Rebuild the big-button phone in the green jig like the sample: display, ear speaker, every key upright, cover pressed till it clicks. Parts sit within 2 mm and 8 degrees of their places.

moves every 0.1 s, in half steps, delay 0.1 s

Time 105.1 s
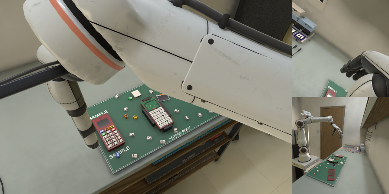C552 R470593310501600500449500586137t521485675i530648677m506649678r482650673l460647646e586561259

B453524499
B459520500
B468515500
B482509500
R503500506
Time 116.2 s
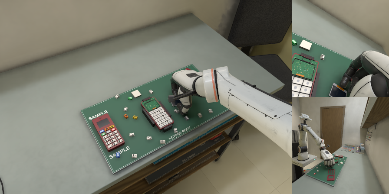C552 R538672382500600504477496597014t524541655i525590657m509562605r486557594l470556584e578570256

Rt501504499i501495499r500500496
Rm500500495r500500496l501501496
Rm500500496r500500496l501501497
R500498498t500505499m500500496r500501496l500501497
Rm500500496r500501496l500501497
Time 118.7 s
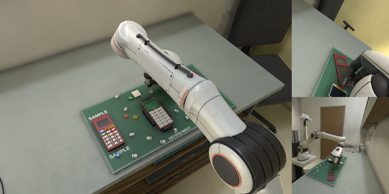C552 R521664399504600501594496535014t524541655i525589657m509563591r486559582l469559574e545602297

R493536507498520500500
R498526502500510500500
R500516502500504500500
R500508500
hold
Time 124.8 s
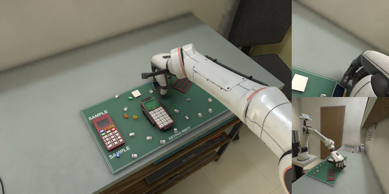C552 R519672402500600503477497597021t524536655i524595657m509562597r486557587l470557578e568578277

R502496500m500500496r500501496l500501497
R502486500
R502476498m500501497r500501497l500501498
R501464494500504500500
R499460488500512500500r500502498
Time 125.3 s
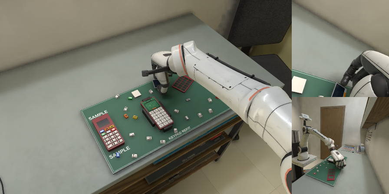C552 R519666402500600503479497598021t524537655i524595657m509563592r486558582l469559574e568577276

R496460478500522500500
R493464471500532500500
R492476463500546500500
R491492455498554498500
R491500451498556498500
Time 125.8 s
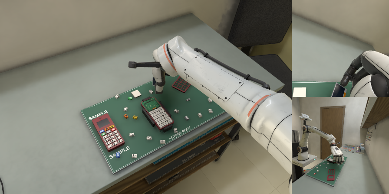C552 R517660394500600504513497599021t524537655i524595657m509563592r486560581l469559574e567575269

R491500453500556498500
R491498453500558496500
R489498451498558496500
R489500451496558498500
R491502453496556498500
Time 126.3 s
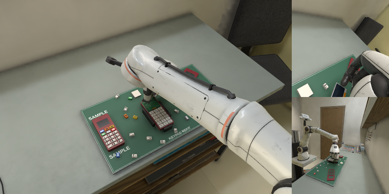C552 R515660381501600504562496579021t524537655i524595657m509563592r486560581l469559574e559577269

R492502459496550498500
R493502467498540498500
R496510476498528498500
R498520484496518498500
R501522490496510498500
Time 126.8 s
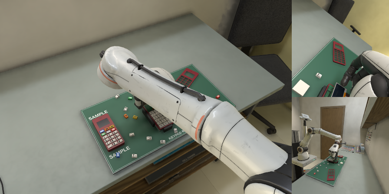C552 R513662374503600503584496554021t524537655i524595657m509563592r486560581l469559574e553580273

R501518494
R502508498
hold
hold
R502504498
R500508498
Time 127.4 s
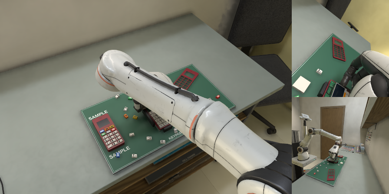C552 R513665373503600502585496552021t524537655i524595657m509563592r486560581l469559574e552581274

R500506498
R502502500
hold
hold
hold
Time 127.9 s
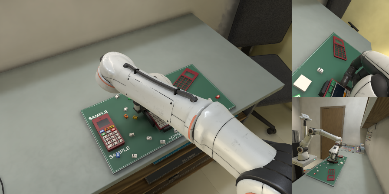C552 R513666373503600502585496552021t524537655i524595657m509563592r486560581l469559574e552581274

R502498498
R502498496500502500500
hold
hold
R502500500
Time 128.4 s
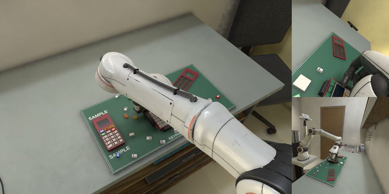C552 R513666372503600502586496552021t524537655i524595657m509563592r486560581l469559574e552581274

hold
hold
hold
Rt500502499i500498499
Rt499500500i500499500
Rt500499500i500501500
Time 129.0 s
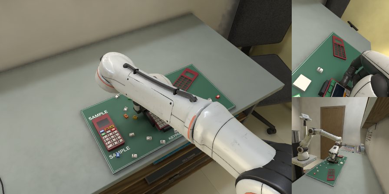C552 R513666373503600502586496552021t524537655i524595657m509563592r486560581l469559574e552581274

Rt500498500i500502500
Ri500503500
Rt500498500
hold
Rt501500500m500499505r500498503l500499502
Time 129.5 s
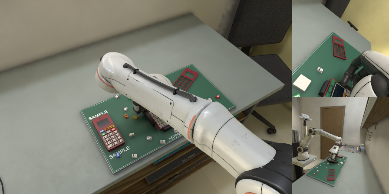C552 R513666373504600502586496552025t523534655i524598657m509563592r486559581l469559574e552581274

Rt500501500m500499508r500498506l501497507
Rm500500509r500499505
Rm500500507r500499503l500501504
Rm500500505r500500503l500500502
Rm500500503l501499504
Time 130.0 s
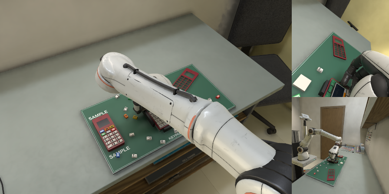C552 R513666373504600502585496552024t523535655i524598657m509562604r486557588l469557581e552581274

R502492500t501506500i501494500m500500502r500500506
R502480500t501512500i501488500
R508476501t501511500i501488500
R516484502t500499499i500499499m500500499r499500500
R535492509502502500500t500500498i500499498m500500496r500500496l500500497
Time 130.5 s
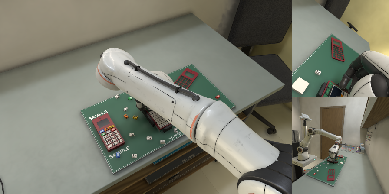C552 R514662373504600502585496552008t525545655i525587657m509562605r486557594l470556585e553581273

R558492516502504498500t500497500i500498500m500500501r499500500l500499500
R583494526502504498500t500503501m500500502r500500501l500500501
R602496532502504498500t500505501
R606504532502506498500t500504499i500498499m500501500r500501500l501501500
R593516527502506498500t500501500i500499500m500501500r500500501l501500500
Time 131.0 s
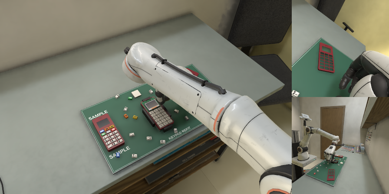C552 R537662380505600503587494548005t525548655i525586657m509561605r486557593l470556585e561578273

R570526519502504496500t500499499i500498499r500500501
R545530512t500502499i501496498m500500497r500500497l500500497
R527528507502502498500t500499500i500499500m500500501r500500499l500500499
R514522503t500502500i500498500m500500499r500500499l500500499
R506512499t500500501i500502501m500500502r500500502l500500502
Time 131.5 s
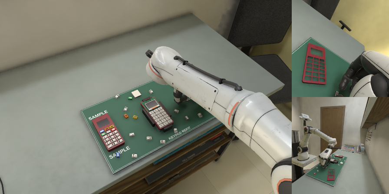C552 R548669384506600503588493546004t525548654i525584656m509562604r486557592l470556583e564578274

R504504500i500501500
hold
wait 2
R500500498
R500504498
R502506498
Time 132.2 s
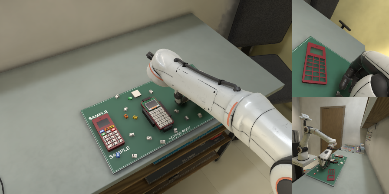C552 R549671384507600503588493546004t525548655i526585656m509562605r486557594l469556585e564578275

hold
hold
hold
Rt500505500i500495500
hold
Rt500505500i501495500
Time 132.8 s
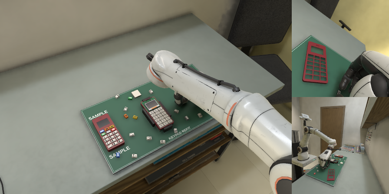C552 R549671384507600503588493546000t525551655i526582657m509562605r486557594l469556585e564578275

Rt500499500i500499500
Rt500501499i500497498m500500498r500500498l501500498
Rt500502498i500497498m500499495r500500496l501500496
Ri501496498r500500496
Rm500500495r500500496l501501496
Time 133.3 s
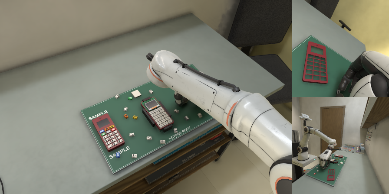C552 R549671384507600503588493546000t524551655i526581657m509561600r486557590l470556581e564578275

Rm500500496r500500496l501501496
Rt500504499i500497499m500500496r500501496
Rm500501497l500501497
R500492498m500501497r499502498
R500482498
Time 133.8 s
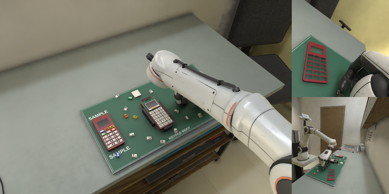C552 R549671384507600503588493546000t524551655i526581657m509562595r486558585l470558577e564578275

R496470496
R485460495500502500500
R465458493
R441462488500504498500
R414470482500504498500
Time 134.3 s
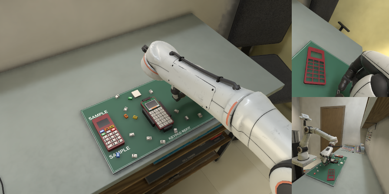C552 R541661382507600503589492545000t524551655i526581657m509562594r486558584l469558576e561578274

R389484479500506500500
R387500479
R402506482498504500500
R426510485498504502500
R453514491
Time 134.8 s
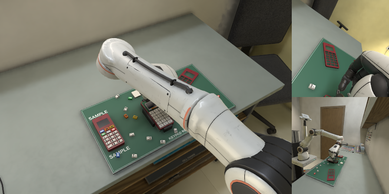C552 R513661378508600503591492540000t524551655i526581657m509562594r486558584l469558576e548586279

R471516493500502502500
R486516497
R496512498
hold
hold
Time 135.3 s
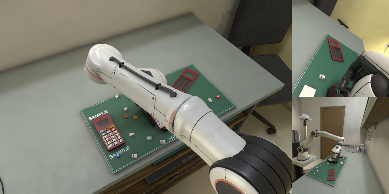C552 R510664377508600503591492540000t524551655i526581657m509562594r486558584l469558576e545588281

R502498500
hold
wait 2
R502502498
R502506498500498500500
hold
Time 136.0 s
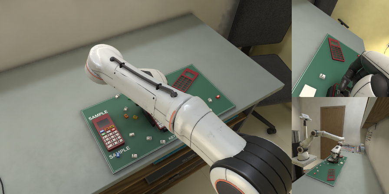C552 R510665377507600503591492540000t524551655i526581657m509562594r486558584l469558576e545588281

R502502500
hold
hold
hold
Rt501502499i500497499r500501499
Rt500501500i500499500r500500499
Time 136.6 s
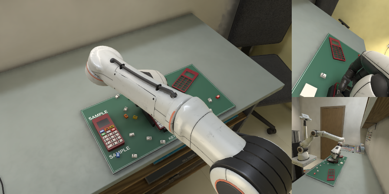C552 R510666377507600503591492540000t524551655i526581657m509562594r486559584l469558576e545588281

Rt500499500i500501500r500499500
Rt500498500i500502500r500500501
Rt500497500i500503500
Rt500498500i500503500m500500503r500500503l500499502
Ri500502499m500500508r500501505
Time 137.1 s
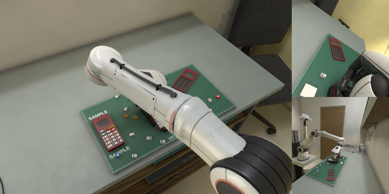C552 R510666377507600503591492540003t524549655i526583657m509562594r486558585l470558576e545588281

Rm499500508l500499502
Rt500501500m499500507r500500503l500500502
Rr500500503l500500502
Rl501500502
Ri500499500m500500501r500499502l501500502
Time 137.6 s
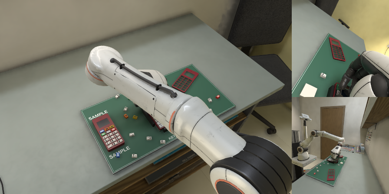C552 R510666377507600503591492540003t524549655i526585657m509562604r486559592l470556581e545588281

Rm500500501r500499502l501500502
R502496500t500499500i499500500l500500502
R502486500r500499501l500500502
R504476498
R510478497500496500500l501499502
R520486496500488500500
